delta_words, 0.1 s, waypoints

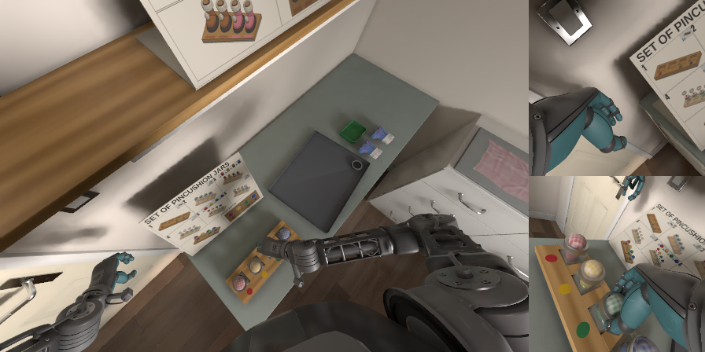R 23 786 -20, 1 100 0, -97 1 25, 50, tips 14 13 124, 24 79 125, 6 78 125, -10 41 58. L -449 662 -69, -2 100 0, 58 1 -82, 29, tips 15 -25 124, 24 -69 125, 6 -69 126, -10 -40 66. Base. Head -19 69. Camera 870, 0 93 36, 100 0 0

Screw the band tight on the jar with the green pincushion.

R left 1 away 1 cw 39 close 14t502514498i499494499m500493498r500501498 L left 1 up 1 open 1t500500500i500500501m500500500r500500500 B500500499 E505499
